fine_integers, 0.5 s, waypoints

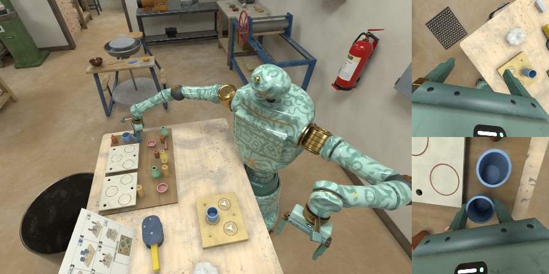R 447 -723 799, 25 -8 -96, -30 -95 0, 55. L 481 376 1085, 35 3 -94, 10 -100 0, 110. Base. Camera 844 343 1828, -49 -50 -72, -69 72 -3
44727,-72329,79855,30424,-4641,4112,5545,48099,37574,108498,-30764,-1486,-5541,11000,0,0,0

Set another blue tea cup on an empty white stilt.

44993,-71094,84700,30518,-4533,4051,4942,48115,37599,108484,-30766,-1487,-5542,11000,12,7,0
